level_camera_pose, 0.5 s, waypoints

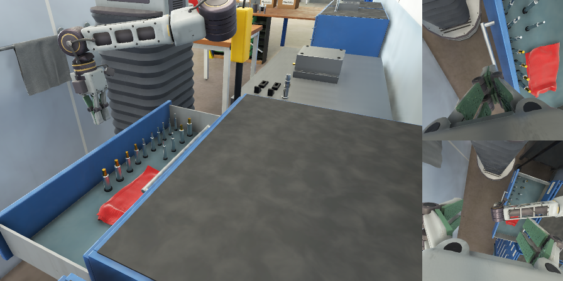R -389 -61 905, 0 100 0, 91 0 -42, 112. L -342 410 801, 14 99 -7, 90 -15 -42, 0. Camera 565, 1 52 85, 100 -1 0
R403485476500600500591500458112 L415603450514599493590485458000

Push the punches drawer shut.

L409623453513599494590485458000
